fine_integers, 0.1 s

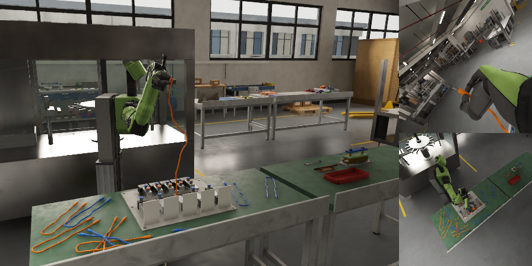R 347 -710 1506, 74 -62 -25, -66 -75 -7, 0, tips 18 38 106, 18 57 108, 7 45 62, -10 43 56. Base. Camera 426 -2032 1629, 3 97 -24, 100 -2 1
34744,-70967,150602,20580,-8416,16411,0,1818,3764,10560,1848,5709,10780,650,4494,6222,-1004,4341,5577,0,0,0

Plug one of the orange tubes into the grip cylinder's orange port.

34629,-70968,150614,20581,-8414,16421,47,2018,6164,8860,2548,3009,8280,650,4496,6214,-1003,4348,5580,0,0,0
